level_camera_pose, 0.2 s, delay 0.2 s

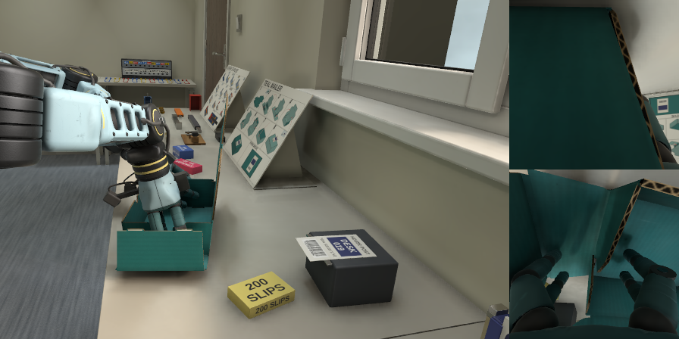R -127 359 650, 26 97 5, -26 2 97, 84, tips 19 -52 130, 19 48 131, -19 47 131, -19 -47 131. L -136 367 873, 69 71 15, -11 -10 99, 4, tips 19 12 130, 19 -8 127, -19 -6 129, -19 13 131. Base. Camera 397, 2 31 95, 100 -6 0
R468590412526597505474502597084t500500500i500500500m500500500r500500500 L466592468569571515489490599004t500500500i500500500m500500500r500500500 B500500500

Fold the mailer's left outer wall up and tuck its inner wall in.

R469576412525597506474501597080t500504500 L466592468569571515489490599000t500487494i500507497m500518490r500480490
